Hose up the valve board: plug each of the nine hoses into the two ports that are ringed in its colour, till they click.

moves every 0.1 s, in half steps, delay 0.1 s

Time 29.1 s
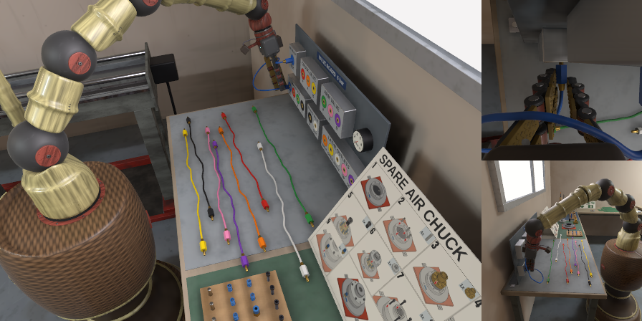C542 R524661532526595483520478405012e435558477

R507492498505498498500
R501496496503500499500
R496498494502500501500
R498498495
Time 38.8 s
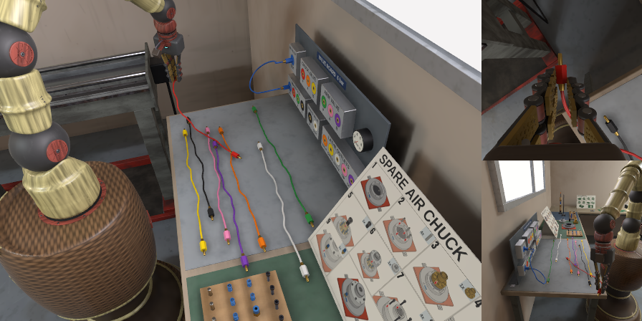C542 R426653553491596525591518463013e393526459

R530460481504538506500
R552462468504538506500
R573472456504536506500
R588482451503534503500
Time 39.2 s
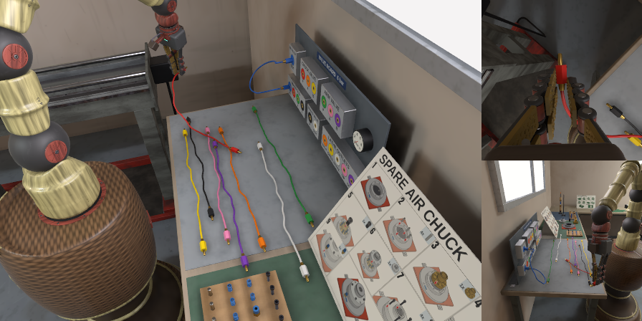C542 R437645547494595531575524438013e393522451

R596494451503532503500
R598498452504532501500
R598506450502530501500
R597508449502530501500
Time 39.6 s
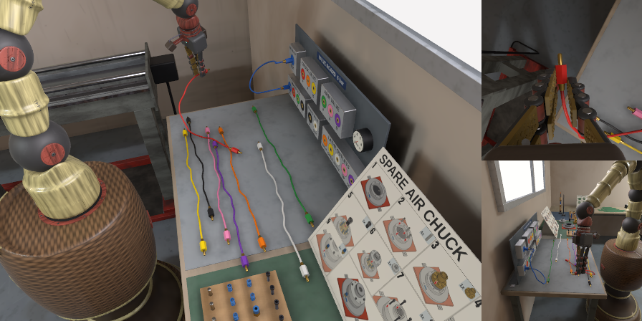C542 R455645539499594534559528424013e397522449

R598510452504530501500
R598508452504528499500
R596512451504528499500
R597514454504530499500
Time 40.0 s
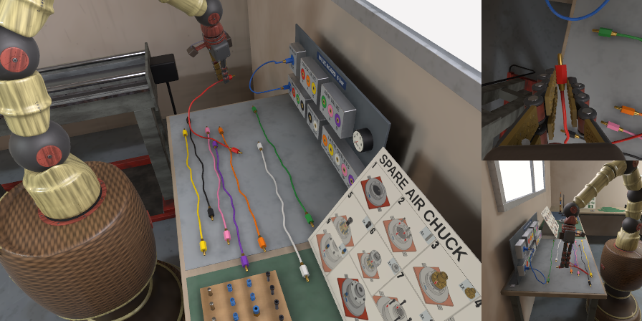C542 R479648528505593536539532413013e408525447

R599514455503530499500
R598516456503526499500
R597520460503522499500
R597524465503516499500
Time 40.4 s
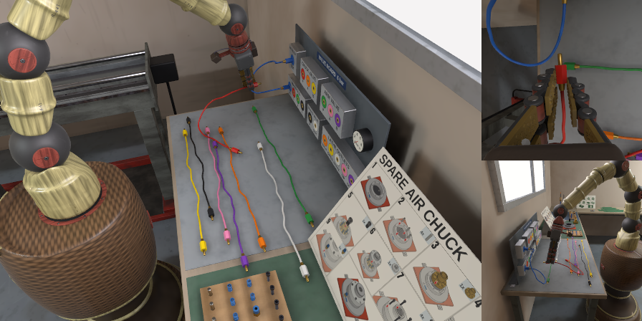C542 R501652519512592537521534408013e419530446

R592530475
R579532488501502498500
R553528500
R528518506
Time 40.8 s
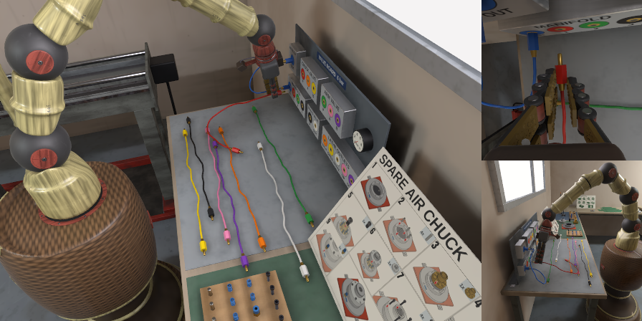C542 R518660516513592537517534408013e431538448

R509508505
hold
hold
hold
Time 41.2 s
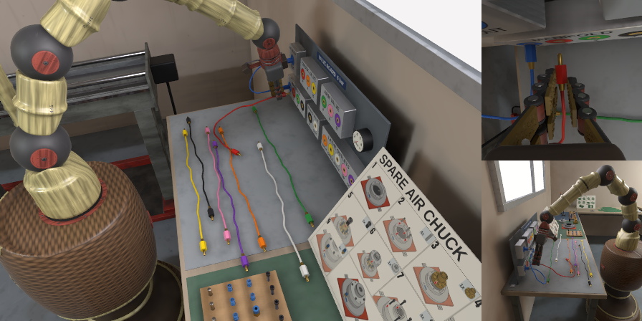C542 R519661517514592537518534408013e432540449

hold
hold
hold
hold
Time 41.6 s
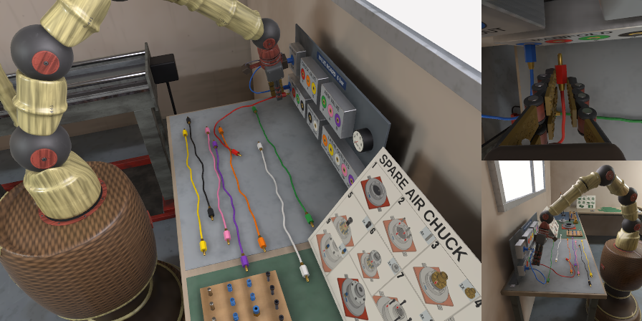C542 R520661517514592537518534408013e432540449

hold
R506496500496502499500
R514496503492504497500
R515496505490502499500
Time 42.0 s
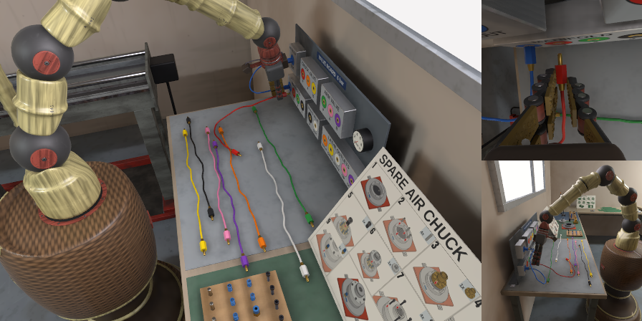C542 R521661518515593534517531407013e433540451

R512494502492500497500
R510494501496500499500
R509494499
R513494500
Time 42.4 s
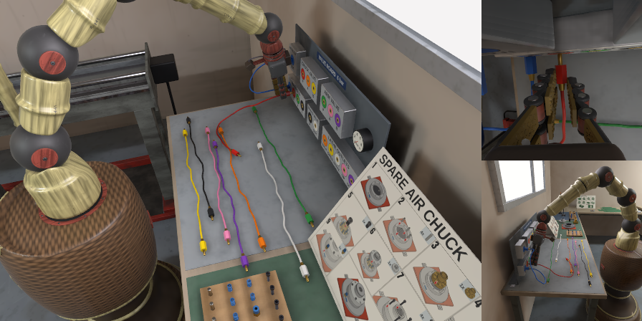C542 R523661519515594530517528405013e434541452

R515494501501500498500
R521492501502502494500
R527490501506502494500
R525488501510502495500
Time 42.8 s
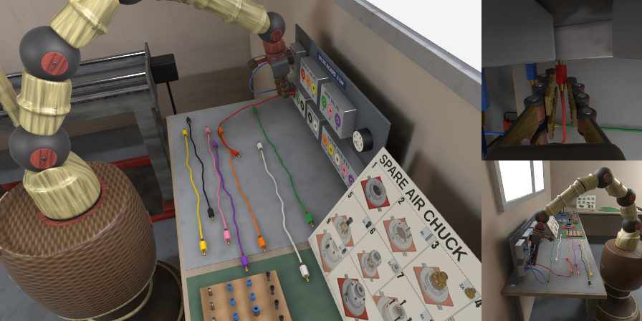C542 R526661519515594531517529406013e436543452

R529486502513502494500
R532486501513502494500
R534486501513504492500
R525486501513504492500
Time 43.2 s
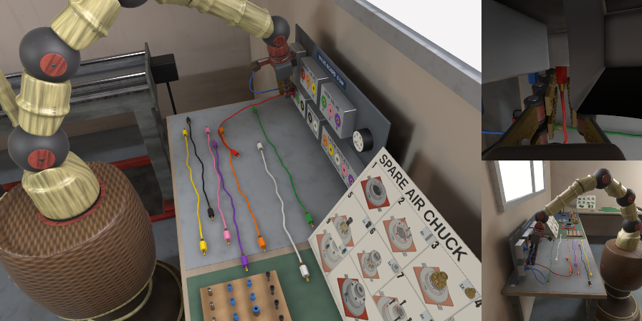C542 R527661519513592538517535408013e437544451

R525486501511504493500
R515490499508502496500
R505494498503502499500
R499498497500502500500
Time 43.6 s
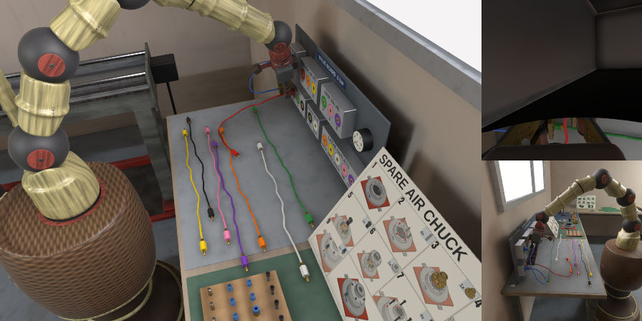C542 R527661519513589543516541410012e438544449

R493500495500500500500
R495500496
R497500497
hold
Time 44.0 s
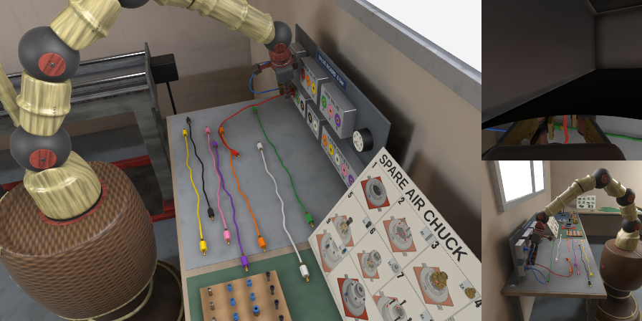C542 R527661519513589543517541410012e437544449

hold
R497500497499502502514
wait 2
R497500497500500500500
hold
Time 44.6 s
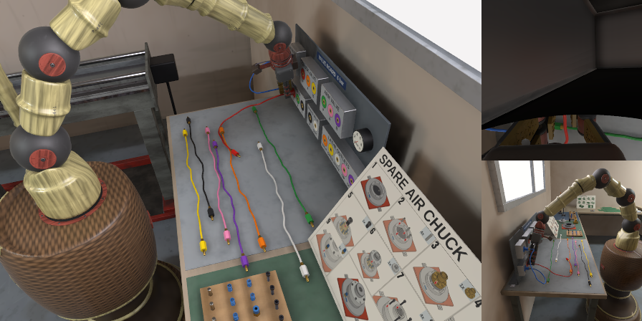C542 R527661519513589543516541410014e437544449

hold
hold
hold
R498490495
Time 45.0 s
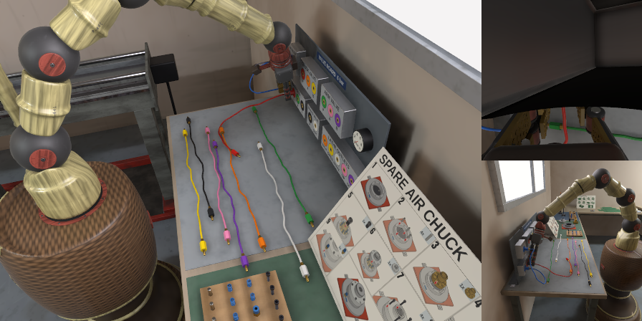C542 R527661519513589543516541410027e437544449

R496478488
R493458478497504501500
R486438467496508501500
R481428459491516501500
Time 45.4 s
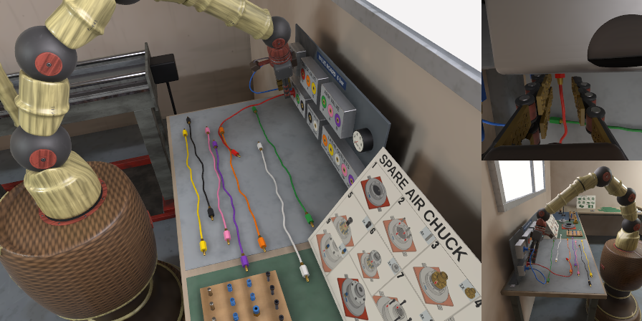C542 R526656516513590541514540409026e435541447

R476430453486524504500
R471438451481528506500
R465448449480530508500
R456460446482530508500
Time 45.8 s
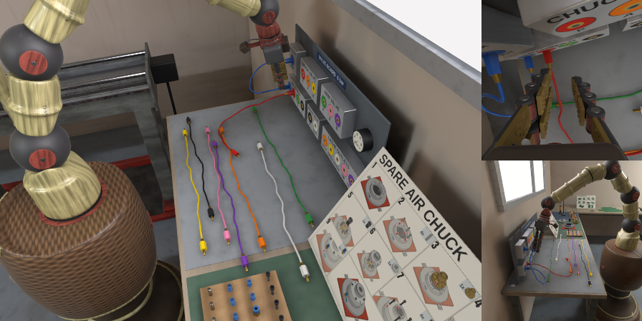C542 R520642506517594529497530405026e425531443

R450470444482530508500
R444484444481530510500
R439500444483532513500
R438514446483532513500
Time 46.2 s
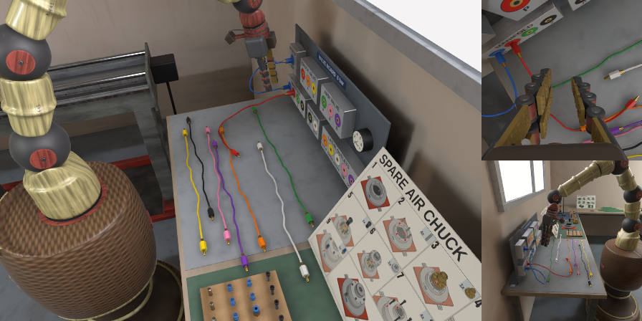C542 R509637494516598513474517405026e415525440

R439524451485532514500
R440532453486532516500
R443540458486532516500
R446546462486530516500
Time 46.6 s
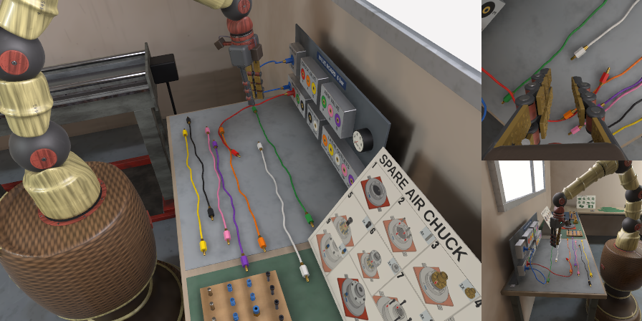C542 R497643484507600499450503413026e411523439

R449552465488530517500
R452556468490532518500
R455560471491532518500
R461564473493530514500
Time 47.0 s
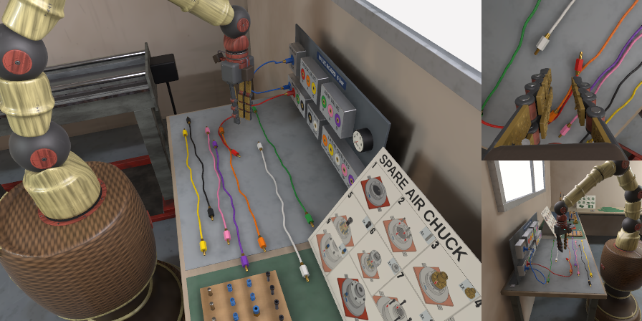C542 R486655477494599489432488428027e414525441

R468566478495524513500
R476556485497516509500
R485542488499508504500
R492522493
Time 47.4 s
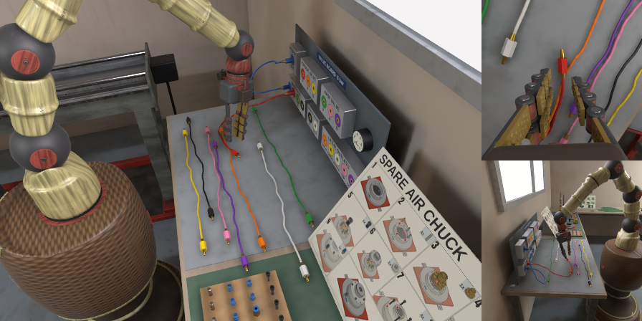C542 R480669473484598487423479440026e421531444

R495506496500500500500
hold
R501496498
hold
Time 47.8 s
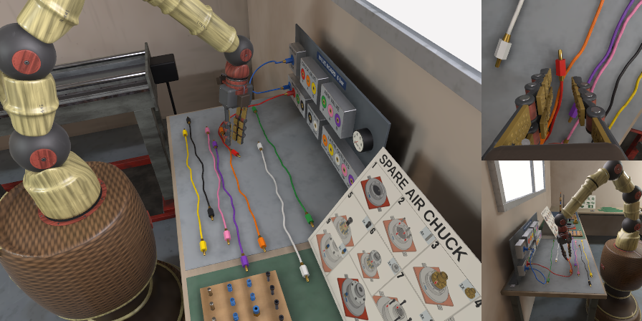C542 R479671473484598487423479440027e423532444

hold
R497508497500502500495
R495522496
R493532495
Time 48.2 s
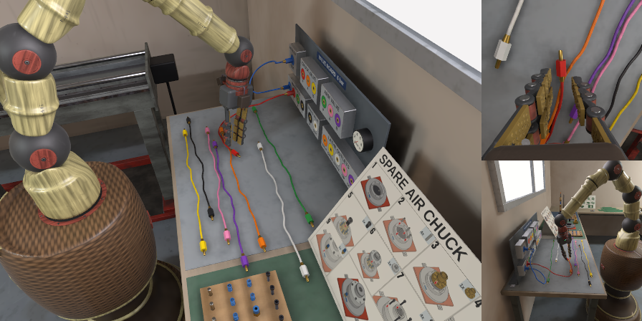C542 R479672473483598487422479441026e423532444

R494534494
R494526494
R495514496503500499500
R497504497
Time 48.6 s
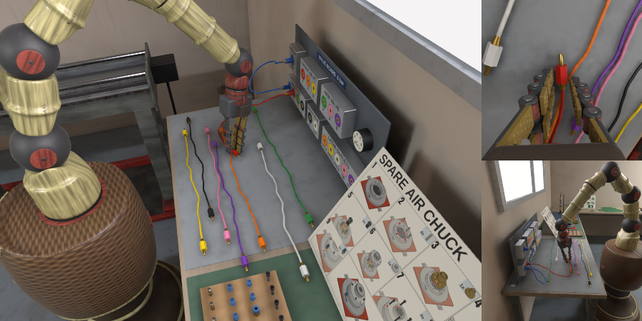C542 R478679472483598487422479441021e426535446

hold
R499500497
R499500497500500500478
hold
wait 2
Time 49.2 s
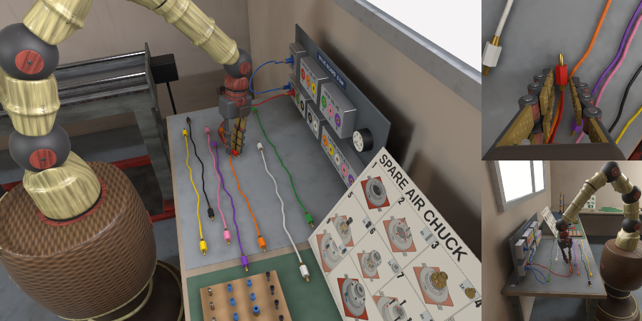C542 R478680472484598488422480440021e426535445

hold
hold
hold
hold
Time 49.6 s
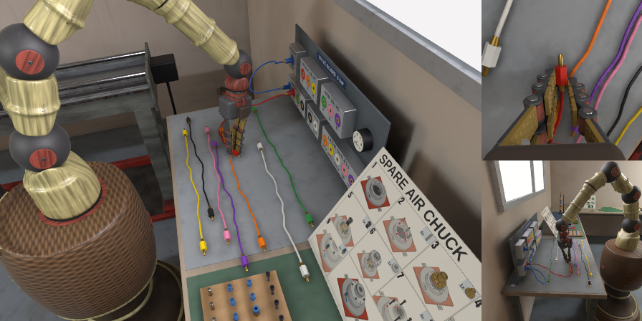C542 R478680472484598488422480441013e426535446

hold
hold
R499496497500500500500
hold
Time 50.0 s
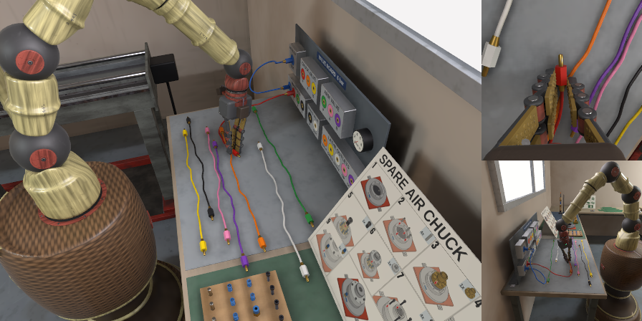C542 R478680472484598488422479441013e426535446

hold
R502484501
R506468502
R511444506501492498500
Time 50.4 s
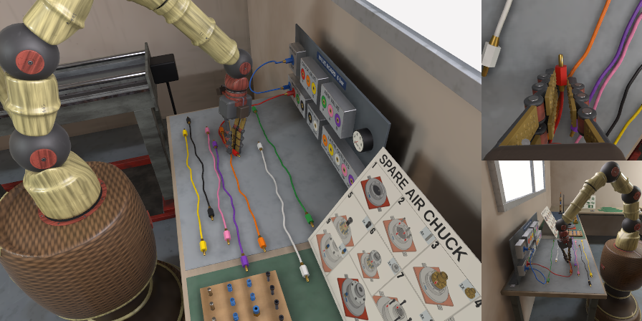C542 R478679472483598488422479441012e425535445

R512426508501484498500
R518418510503476497500
R521422512503468497500
R525426513503464497500
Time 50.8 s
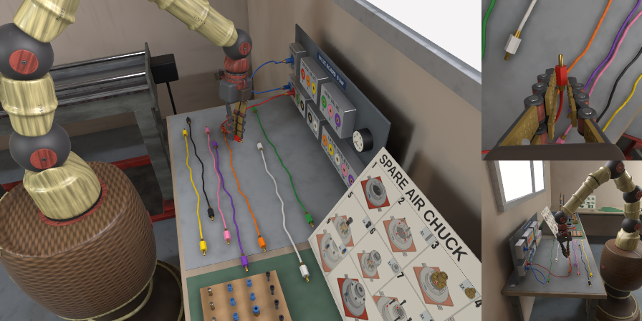C542 R482663474487598487431482430012e418528443

R526428516504464495500
R532430518506464496500
R534432518506462496500
R539434520506462496500
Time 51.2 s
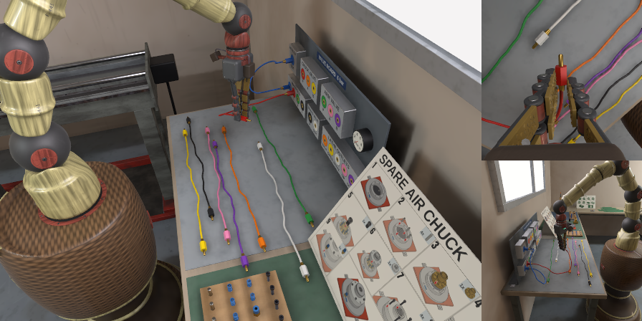C542 R488648479494599488453487413012e414525441

R543438524505464498500
R546444525507464498500
R552450527507464498500
R556454528507464498500
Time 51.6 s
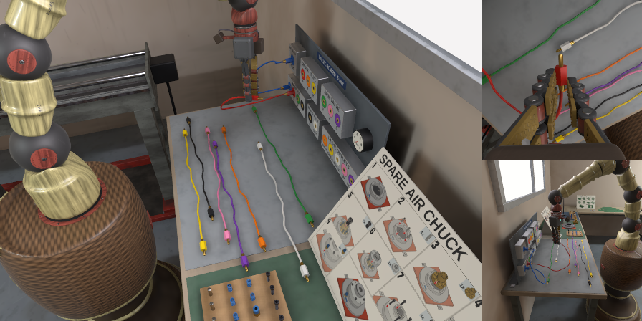C542 R498636484498600492479492403012e416525442

R557462531507464498500
R561472532508464496500
R565480532507464498500
R568492530507468498500
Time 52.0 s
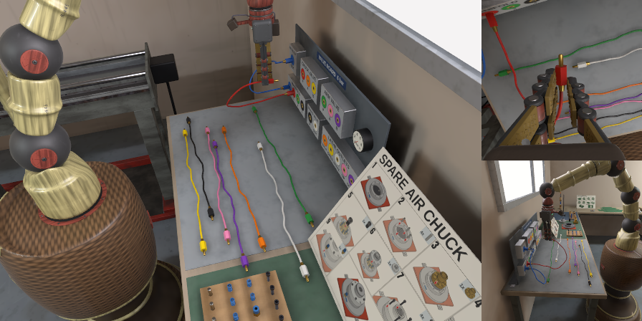C542 R510629491500600496502496400012e421528444

R565506527504476499500
R547514517503486499500
R527516508
R509508499
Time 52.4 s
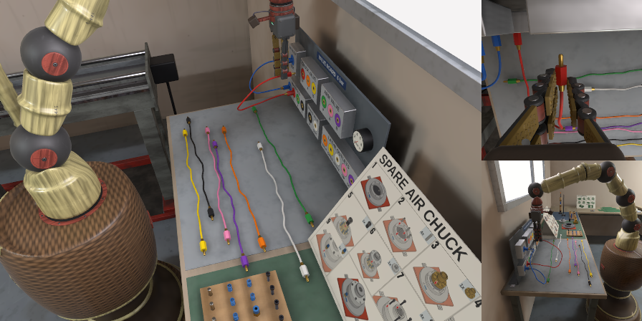C542 R523631498500600499521499402012e432536449

hold
hold
hold
hold
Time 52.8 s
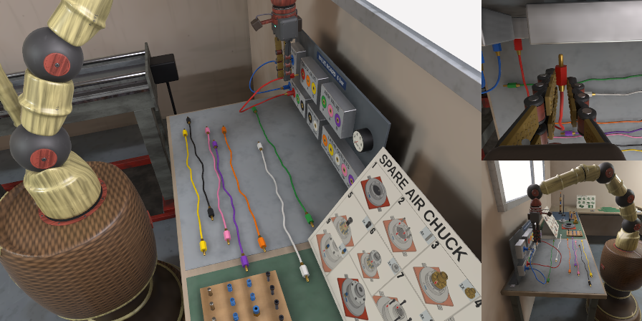C542 R524632498501600500521500402012e433536449

hold
R506498500498500499500
R514498503494498498500
R515500505492498499500
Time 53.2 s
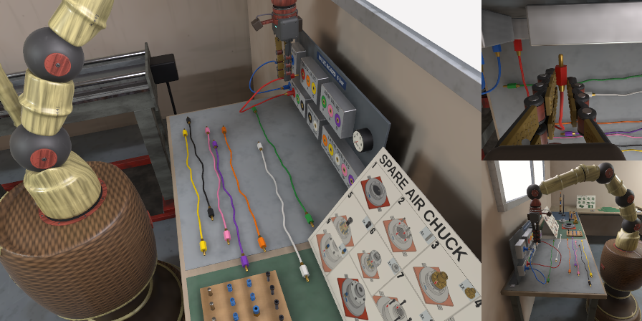C542 R525632498501600499521499402012e435538450

R511498504492500499500
R509496499494500498500
R510494497
R511494498501500498500
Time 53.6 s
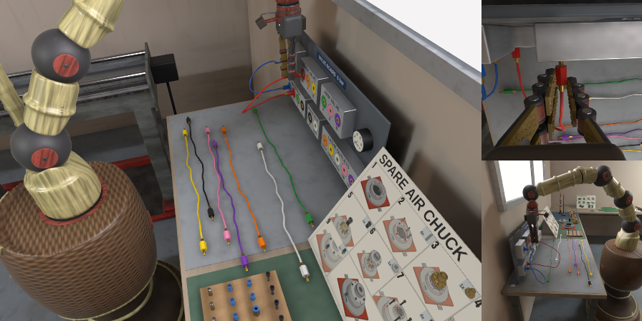C542 R528632499502600494522493403012e437541453

R515496501
R518494502503500497500
R525494502506500494500
R523492502508500494500
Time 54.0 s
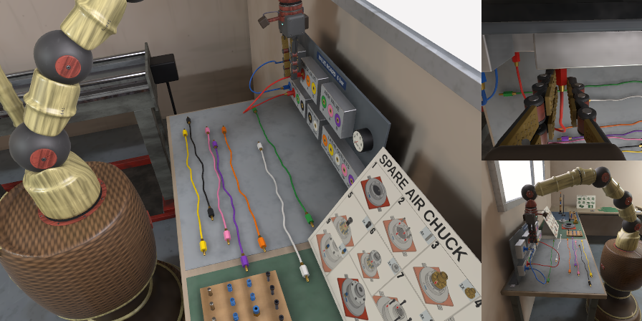C542 R530632499502600494522494403012e438542453

R527492501511500493500
R529490502513498492500
R529490502515498493500
R525490501515500495500
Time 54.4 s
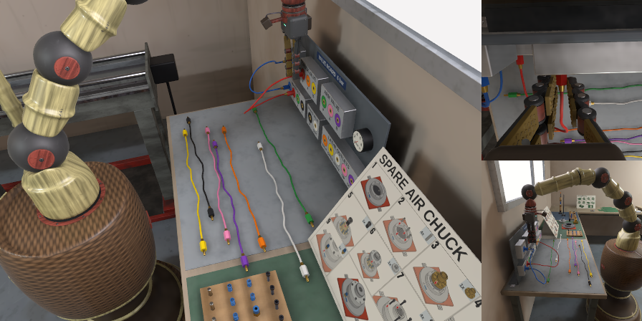C542 R532632499501600501522501402012e440543451

R523492502513502494500
R515494501508502494500
R504496499504500495500
R499498497503500497500
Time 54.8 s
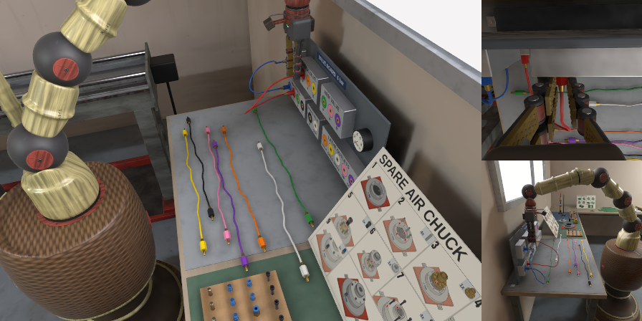C542 R532632499499600507522507403012e441543450

R494498498503500499500
hold
R499498497
hold
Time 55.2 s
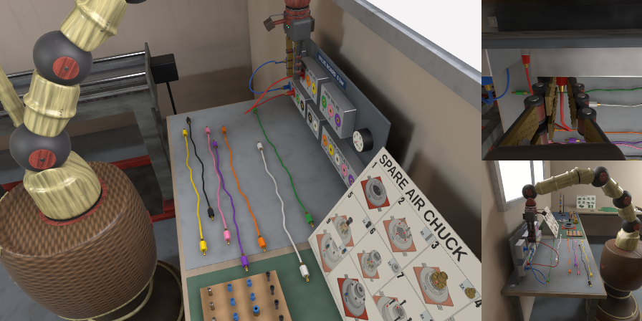C542 R532632499499600508522508403012e440541449

hold
R497496497
hold
hold
hold
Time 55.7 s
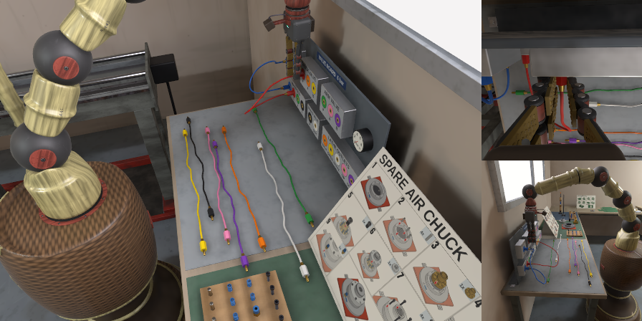C542 R532632499499600508522508403012e439541449

hold
hold
hold
hold
R497496497500500500514
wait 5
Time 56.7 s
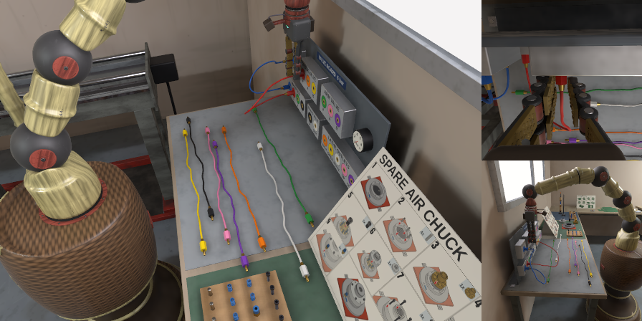C542 R532632499499600508522508403018e439541449

hold
hold
R497494497
R491486495
